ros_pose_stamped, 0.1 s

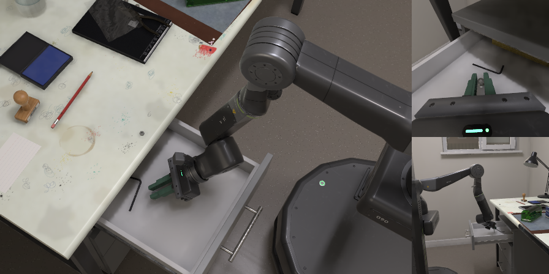R 323 -581 44, 57 -58 -59, -72 -70 0, 15. Camera 692 -268 1243, -43 -21 -88, -51 86 5
pose: {position: {x: 0.3227, y: -0.5805, z: 0.0441}, orientation: {x: 0.821, y: -0.347, z: 0.419, w: 0.174}}
gripper: {position: 0.0146}

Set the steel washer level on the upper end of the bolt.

pose: {position: {x: 0.3218, y: -0.5808, z: 0.0413}, orientation: {x: 0.821, y: -0.347, z: 0.419, w: 0.174}}
gripper: {position: 0.0108}
